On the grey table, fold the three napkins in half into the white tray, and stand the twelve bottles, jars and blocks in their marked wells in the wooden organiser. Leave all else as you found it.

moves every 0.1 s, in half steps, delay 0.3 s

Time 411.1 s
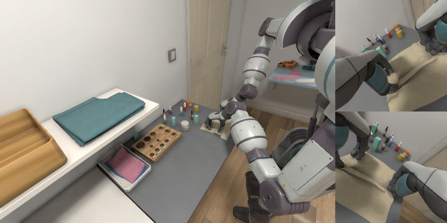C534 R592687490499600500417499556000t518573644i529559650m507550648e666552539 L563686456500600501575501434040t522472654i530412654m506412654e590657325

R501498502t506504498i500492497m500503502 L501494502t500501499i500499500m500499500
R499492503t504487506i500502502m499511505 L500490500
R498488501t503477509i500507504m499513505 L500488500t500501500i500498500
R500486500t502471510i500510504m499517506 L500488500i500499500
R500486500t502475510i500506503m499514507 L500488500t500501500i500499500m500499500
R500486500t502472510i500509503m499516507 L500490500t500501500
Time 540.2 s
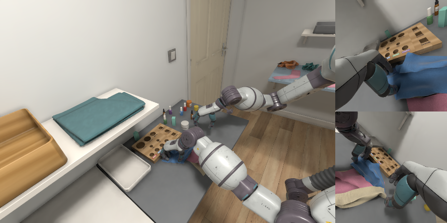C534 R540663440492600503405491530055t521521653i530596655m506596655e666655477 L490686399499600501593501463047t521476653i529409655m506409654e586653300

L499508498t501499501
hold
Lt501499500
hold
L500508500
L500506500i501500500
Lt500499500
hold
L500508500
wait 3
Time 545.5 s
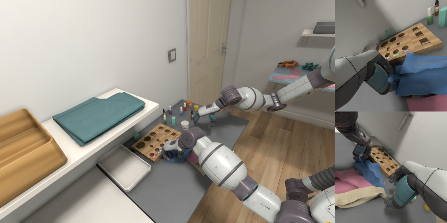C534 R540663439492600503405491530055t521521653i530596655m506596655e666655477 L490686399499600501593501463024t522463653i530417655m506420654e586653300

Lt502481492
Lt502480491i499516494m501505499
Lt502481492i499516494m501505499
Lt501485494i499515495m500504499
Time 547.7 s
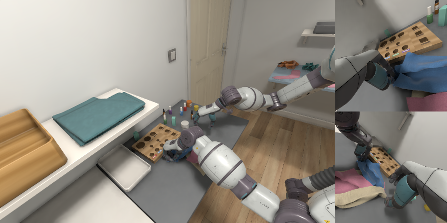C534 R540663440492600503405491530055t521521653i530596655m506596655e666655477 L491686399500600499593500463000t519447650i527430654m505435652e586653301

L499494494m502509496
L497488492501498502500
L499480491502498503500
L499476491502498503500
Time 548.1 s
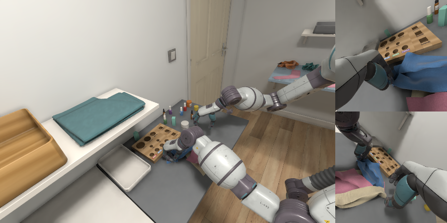C534 R540663440492600503405491530055t521521653i530596655m506596655e666655477 L490686399500600499593499463000t518447650i525430654m505434652e585653301

L499478491502498503500
L499482494
L499490494
L501494497
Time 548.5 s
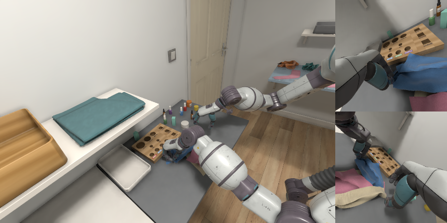C534 R540663439492600503405491530055t521521653i530596655m506596655e666655477 L490682397498600501593502465000t519447650i526430654m506434653e586653299

L502498499
hold
hold
L500486496502500503500
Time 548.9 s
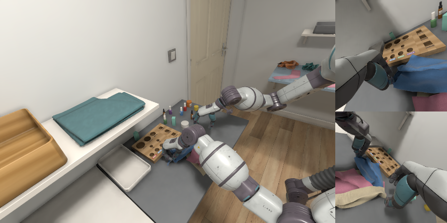C534 R540663440492600503405491530055t521521653i530596655m506596655e666655477 L490680396498600501594503465000t519447650i526430654m506434653e586653298

L500472488504500510500
L499458479506500513500
L499452475506500513500
L495446470505498516500
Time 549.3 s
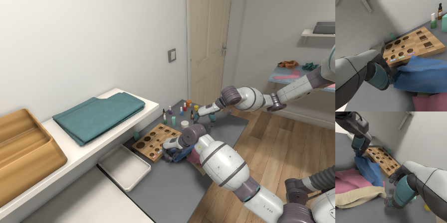C534 R540663440492600503405491530055t521521653i530596655m506596655e666655477 L490677395494600502593506465000t519447650i526430654m506434653e586653296

L493448466506498517500
L491450463506500517500
L489452462506500517500e508496453
L485454457508500516500e507494451
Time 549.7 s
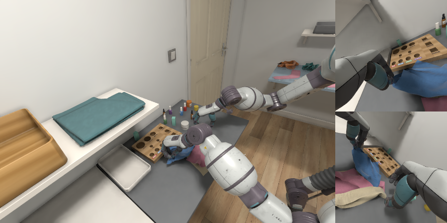C534 R540663440492600503405491530055t521521653i530596655m506596655e666655477 L489666389483598506592518466000t519447650i526430654m506434653e588653289

L483456454508500516500e509494450
L480460449506500517500
L476464446506500517500
L475478448505500511500
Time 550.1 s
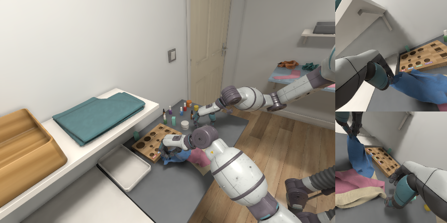C534 R540663440492600503405491530055t521521653i530596655m506596655e666655477 L485655380471595511589531467000t519447650i526430654m506434653e590652279

L473492449
L470510448500500496500
L466524448496500490500
L464536449494500487500
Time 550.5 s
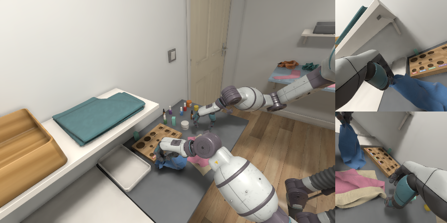C534 R540663439492600503405491530055t521521653i530596655m506596655e666655477 L480650369463592514586540468000t519447650i526430654m506434653e592651270

L467542454493500485500
L472546459494500483500
L473546465494500483500
L477550470494500483500
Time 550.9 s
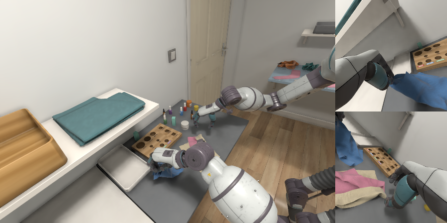C534 R540663440492600503405491530055t521521653i530596655m506596655e666655477 L473657359471595511589531467000t519447650i526430654m506434653e589647265

L481554477494500483500
L483554480492500484500e483488506
L486550485493500485500e484488508
L491542489495500489500
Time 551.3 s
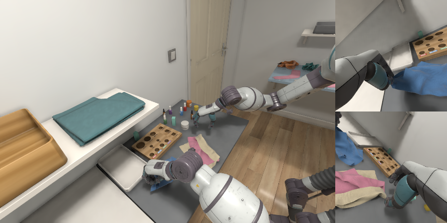C534 R540663439492600503405491530055t521521653i530596655m506596655e666655477 L469668352484598507592517466000t519447650i526430654m506434653e586644265

L494530494497500492500
L496516498
hold
hold
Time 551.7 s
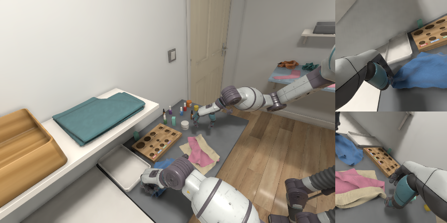C534 R540663440492600503405491530055t521521653i530596655m506596655e666655477 L467677349493600503593508465000t519447650i526430654m506434653e584642267

hold
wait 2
R485500488500498500500
R468500475500494500500i500499500m500499500
R452502464500490500500
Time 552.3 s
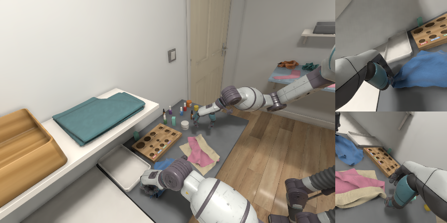C534 R540663440492600503405491530055t521521653i530596655m506596655e666655477 L467678349493600503594508465000t519447650i526430654m506434653e583642267

R442502456500488500500t501501500
R436504450499488498500
R433504445499488498500i500499500
R430506444500486500500m500499500
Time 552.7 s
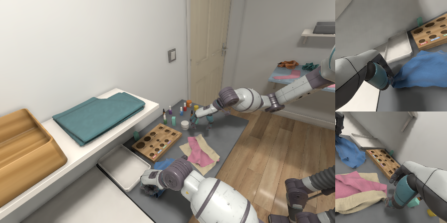C534 R533664434492600502403492525054t521521653i530595655m506595655e657655472 L467678349493600503594508465000t519447650i526430654m506434653e583642267

R430506444500486500500
R431506446498486501500t500501500m500499500e438488468
R433508445498486501500e441486469
R431510442500488500500
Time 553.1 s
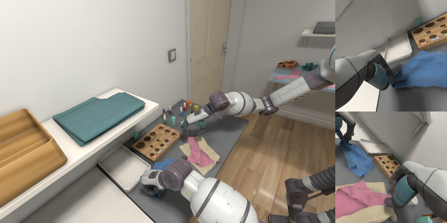C534 R518665422493600502401493515053t521521653i530594655m506595655e642654464 L467678349493600503594508465000t519447650i526430654m506434653e583642267

R428512441500492500500
R426514438499492498500
R425518436499492498500
R425522436499492498500
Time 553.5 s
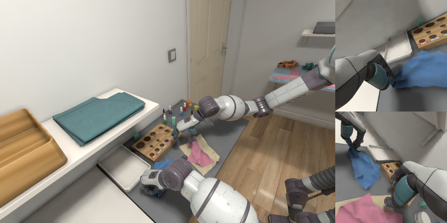C534 R504666410494600501400494506052t522522653i530594655m506594655e629651456 L467678349493600503594508465000t519447650i526430654m506434653e583642267

R428528441499492498500
R435532448500494500500
R445536456500494500500
R458542467499494498500
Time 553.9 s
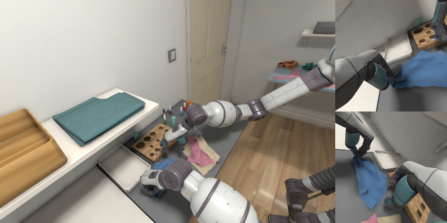C534 R488671397497600500400497500052t522522653i530594655m506594655e615646443 L467678349493600503594508465000t519447650i526430654m506434653e583642267

R470544481499496498500e479488478
R482546490501498497500
R491540496
R496524498
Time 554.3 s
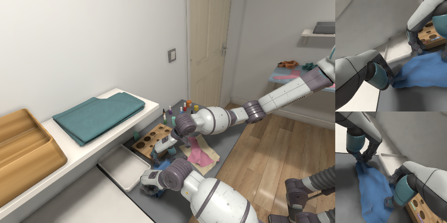C534 R477678388499600500400499496052t522522653i530594655m506594655e608642435 L467678349493600503594508465000t519447650i526430654m506434653e583642267

hold
hold
hold
hold
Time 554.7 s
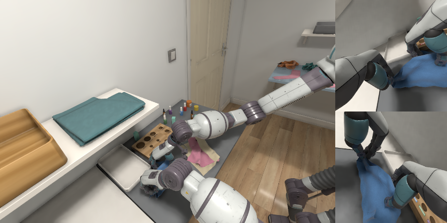C534 R476685387501600500400501495052t522522653i530594655m506594655e607642433 L467678349493600503594508465000t519447650i526430654m506434653e583642267

R500502500
hold
R500504500
R500504500
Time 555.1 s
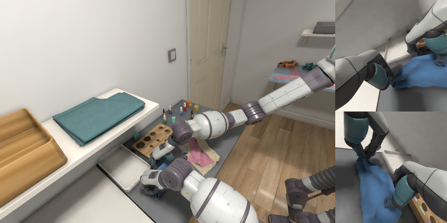C534 R476685387500600500400500495052t522522653i530594655m506594655e607643433 L467678349493600503594508465000t519447650i526430654m506434653e583642267

R500504500
R500504500
R500506500
hold
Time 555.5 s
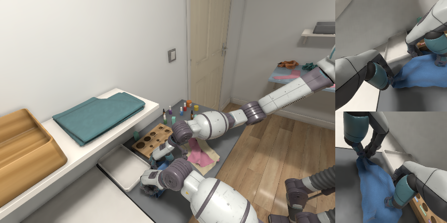C534 R476686387500600500400500495051t522522653i530594655m506594655e607643433 L467678349493600503594508465000t519447650i526430654m506434653e583642267

R500504500
Ri500499500
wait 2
R498500501500500493500
R497500499500500486500
R496500500500500481500
R496500500500500481500
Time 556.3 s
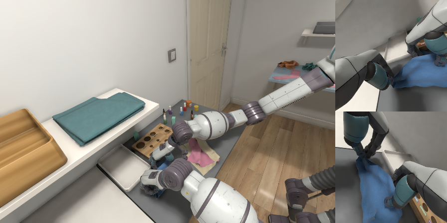C534 R475686387501600500400501495051t522522653i530594655m506594654e607642432 L467678349493600503594508465000t519447650i526430654m506434653e583642267

R497500499501500483500
R497502499502500485500 L500500500
R500502500502500487500
hold
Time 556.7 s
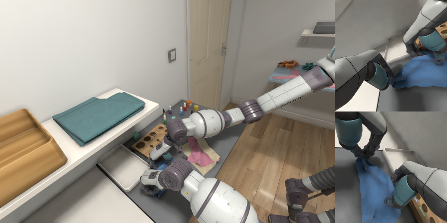C534 R475685387513599500401513495051t522522653i530594655m506594655e601636429 L467678349493600503594508465000t519447650i526430654m506434653e583642267

hold
hold
L506500499500496500500
L513500494500494500500
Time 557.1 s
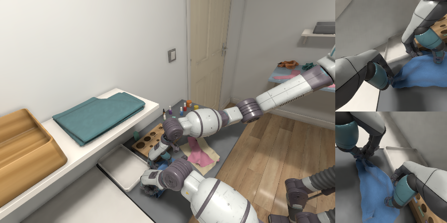C534 R475684387518598501402518495051t522522653i530594655m506594654e598634428 L467678349493600503594508465000t519447650i526430654m506434653e583642267

Ri500498500 L521500492499490498500
L524500490499488498500
L530502491500488500500
Ri500497499 L531502490500486500500
L529500489499486498500
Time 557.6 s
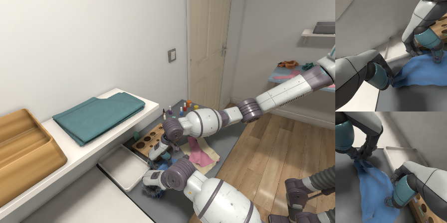C534 R475684387518598501402518496051t522522653i530594655m506594654e598634428 L470677348493600503595507471000t519447650i526430654m506434653e586644265

L527500490499488498500
R500504500500500500500 L521500492499490498500
Ri500501501 L516502495499494498500
Ri500502501m501501500
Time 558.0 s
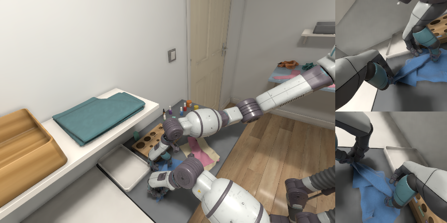C534 R475685387518598501402518496050t522522653i530592654m506594654e598634428 L476678346493600502598507480000t519447650i526430654m506434653e591647263

hold
hold
Ri500503500
hold
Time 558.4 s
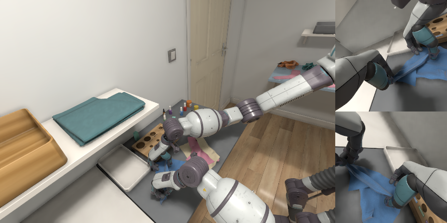C534 R475685387518598501402518496050t522522653i530592654m506594654e598634428 L479678345494600501598507484000t519447650i526430654m506434653e592648263

Rm499500500
Ri500504501
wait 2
Ri501505501
hold
R500506500500500504500
R503508501500500512500i500506500
R504510500500500514500
R504510500500500514500
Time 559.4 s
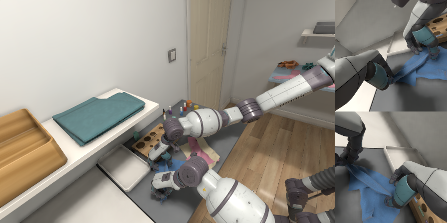C534 R475684387517598501402517495051t522522653i530593655m506594654e599635428 L479678345494600501598506484000t519447650i525430654m506434653e592648263

R503510501500500514500
R503510501500500514500
R503508501499500510500
hold
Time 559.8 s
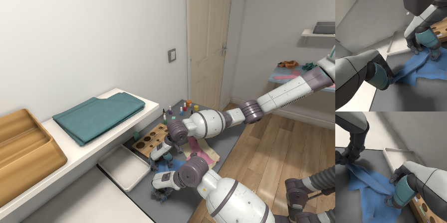C534 R476685387507600500400507495051t522522653i530594654m506594654e605640431 L479678345494600501598506484000t519447650i525430654m506434653e592648263

hold
hold
hold
Ri500503501
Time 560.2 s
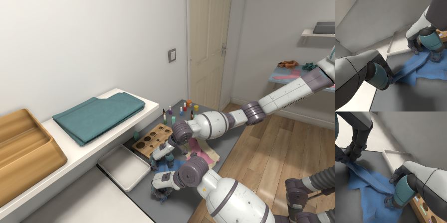C534 R476686387501600500400501495052t522522653i530595654m506594654e607643432 L479678345494600501598506484000t519447650i525430654m506434653e592648263

Rm500499501
hold
Ri501503500
hold
Ri500502500m500500499
hold
Ri499500500
Rt500503500i500497500m500497500
Ri500495500
hold
Rt500512498i500492499m500497500
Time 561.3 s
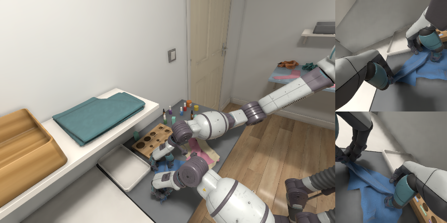C534 R476686387501600500400501495051t522523653i530596655m506593654e607643432 L479678345494600501598506484000t519447650i525430654m506434653e592648263

Rt502525494i499483496m500493498
Rt502529492i499479495m500490497
Rt502526491i500481495m500489497
Rt501512497i500490498m500493499
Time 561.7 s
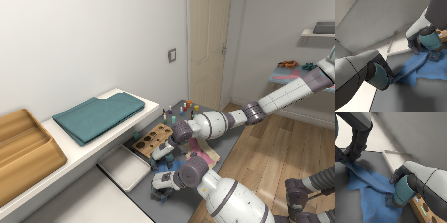C534 R476686387501600500400501495031t522536651i530588654m506588654e607643432 L479678345494600501598506484000t519447650i525430654m506434653e592648263

R499502498t500499502i500499501m500497501
Rt499493504i500501502m500500502
R500504500t499491504i500502502m500500502
Rt499492504
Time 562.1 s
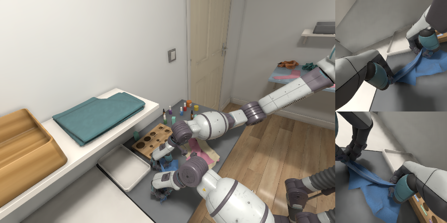C534 R476687387501600500400501495000t523555647i529574651m506577652e607643432 L479678345494600501598506484000t519447650i525430654m506434653e592648263

Rt499486504i500507503m500504502
Rt499485503i501512503m500508502
R500502500t499483502i501517503m500513502
Rt499485501i501517502m500511501
